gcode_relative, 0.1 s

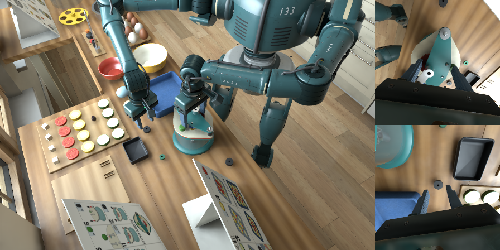R 415 -310 56, 0 0 -100, 92 -38 0, 42. L 388 -128 140, 0 0 -100, 91 -41 0, 73. Base. Camera 921 92 869, -54 -25 -80, -38 92 -3

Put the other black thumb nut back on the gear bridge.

T2 G91 G1 X0.3 Y2.5 Z12.4 A0.0 B0.0 C-0.2 S72.7
